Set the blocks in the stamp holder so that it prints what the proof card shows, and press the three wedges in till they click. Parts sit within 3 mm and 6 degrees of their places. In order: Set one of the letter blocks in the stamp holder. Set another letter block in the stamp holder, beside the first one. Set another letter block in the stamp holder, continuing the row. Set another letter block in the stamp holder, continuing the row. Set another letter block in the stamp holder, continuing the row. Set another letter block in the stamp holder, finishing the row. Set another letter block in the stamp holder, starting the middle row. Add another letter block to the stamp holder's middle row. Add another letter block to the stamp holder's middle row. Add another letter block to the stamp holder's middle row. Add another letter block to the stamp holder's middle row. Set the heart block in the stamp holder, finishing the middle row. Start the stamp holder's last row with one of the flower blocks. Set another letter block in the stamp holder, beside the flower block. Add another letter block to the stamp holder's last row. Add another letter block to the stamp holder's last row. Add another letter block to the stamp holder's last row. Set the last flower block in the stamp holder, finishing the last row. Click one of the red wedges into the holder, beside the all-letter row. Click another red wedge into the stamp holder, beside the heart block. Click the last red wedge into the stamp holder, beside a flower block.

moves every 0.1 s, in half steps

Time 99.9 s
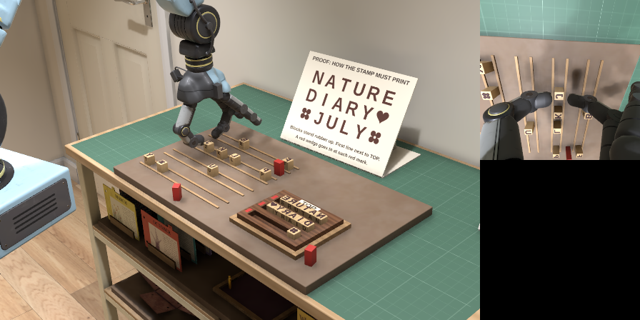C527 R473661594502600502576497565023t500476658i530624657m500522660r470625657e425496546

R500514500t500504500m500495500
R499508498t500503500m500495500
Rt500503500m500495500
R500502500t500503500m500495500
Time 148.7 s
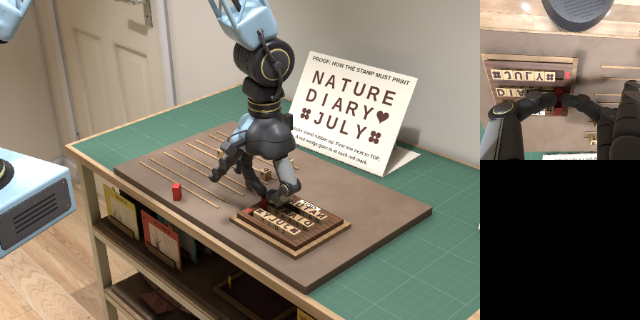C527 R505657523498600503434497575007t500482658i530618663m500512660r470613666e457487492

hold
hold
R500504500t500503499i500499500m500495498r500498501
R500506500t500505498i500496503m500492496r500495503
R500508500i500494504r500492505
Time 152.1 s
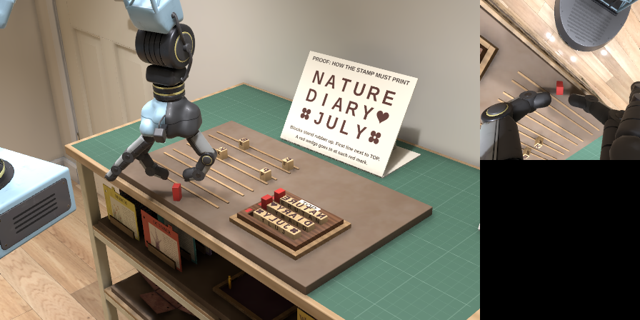C527 R460655541497600501402497518028t500473658i530624657m500525660r470621660e440480502

hold
hold
R498510497t500504500m500497500r500503497
R496518493500502500500t500505500m500495500
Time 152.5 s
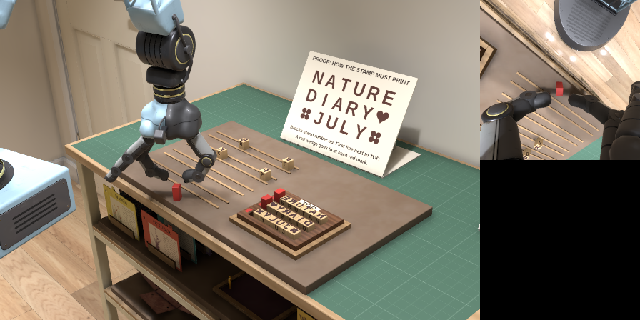C527 R460657541497600501402496518026t500474658i530624657m500524660r470621660e441480502

R496520493t500505500
R499516498t500504500m500495500r500504496
R502510499t500503500m500495500
Rt500503500m500495500
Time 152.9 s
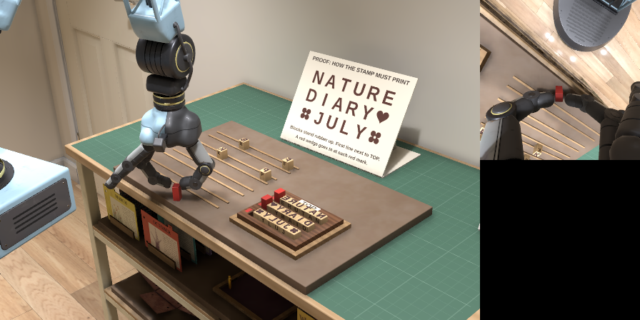C527 R460660540497600501402497519015t500479658i530624657m500518660r470620661e443482505

Rt500503500m500495500
Rt500504500m500495500
Rt500504500m500495500
Rt500504500m500495500
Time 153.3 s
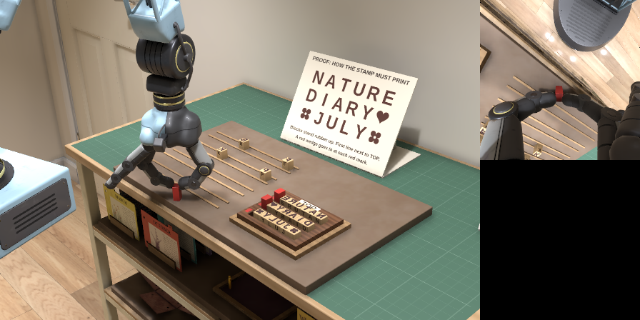C527 R460660540497600501402497519008t500482658i530624657m500513660r470620661e443482505

Rt500500499i500499501m500498499r500504496
Ri500495504m500498498r500502499
R500498500i500493506r500500499
R500484500500504500500t500502499i500492506m500497499r500499500
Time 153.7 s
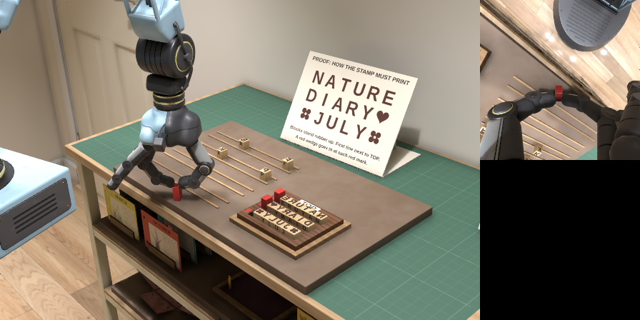C527 R460659540497600501402497519008t500481658i530621660m500512659r470620661e443482505

R505466497500510500500i500493505r500496503
R527454482500522500500i500495504r500495504
R551454469500532500500m500499500r500495504
R569470459499536503500i500510492m500500501r500508494e497490463
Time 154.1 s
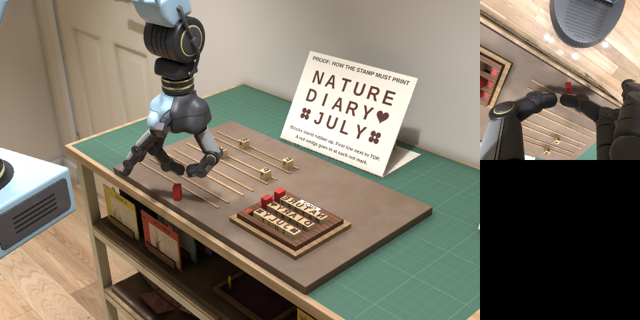C527 R467650536497600502407497536003t500483657i530614665m500510659r470615665e438477496

R549488470498522501500t500504501m500497501
R519500489500508500500t500505501
Rt500505500m500497500
Rt500505500
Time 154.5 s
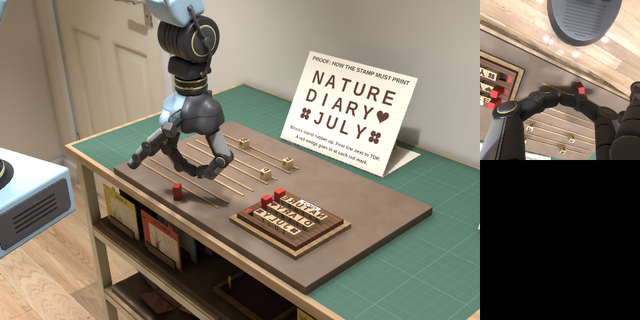C527 R471650533497600502410496543000t500487658i530624657m500508660r470623658e438477494

Rt500501499
R497502502500498500500t500500499i500499501m500498499
R486506508500490500500t500495499i500500501m500504499
R473512518500482500500t500489502m500512500
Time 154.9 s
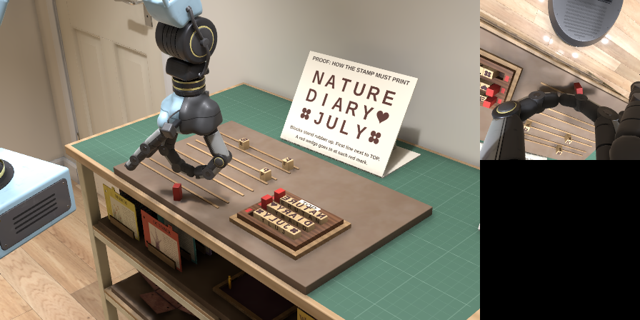C527 R470651534496600502408496538000t500486658i530625657m500509660r470623658e439478494

R458518526500476500500t500487501i500501500m500516500
R452522532500472500500t500489500r500502498
R460522527500474500500
R475518517500480500500m500503500
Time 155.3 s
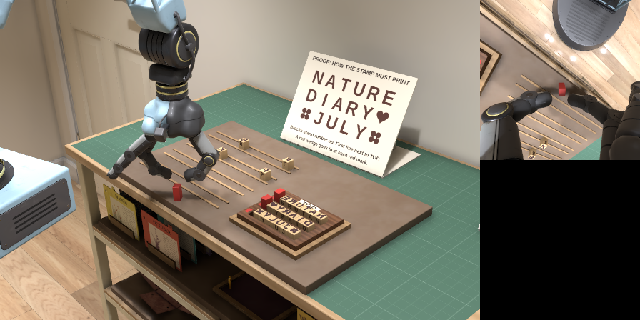C527 R461655540496600501403496522025t500474658i530624657m500523660r470623659e439479501

R488508507500488500500
R496502500500496500500
hold
hold
hold
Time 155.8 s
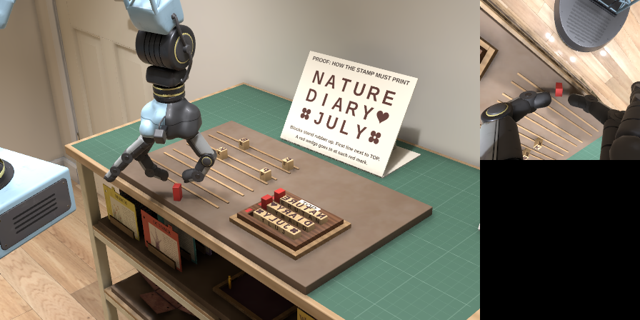C527 R460656540497600501402496517028t500473658i530625657m500524660r470623659e440480502

hold
hold
R500508500500502500500t500504500m500497500r500502498
R499516498500504500500t500507500m500495500
R499520498m500495500
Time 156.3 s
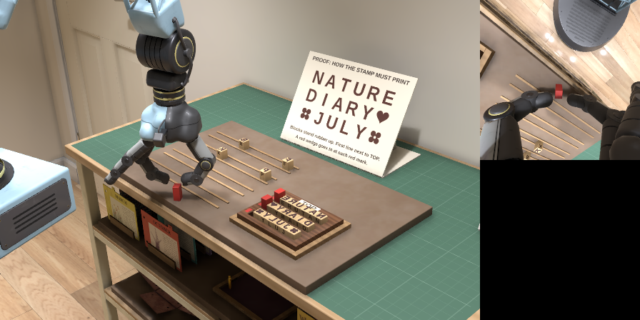C527 R460658540496600501402496519021t500477658i530625657m500521660r470622659e441481503

R500516500m500495500
R500508500t500503500m500495500
Rt500502500m500495500
Rt500503500m500495500
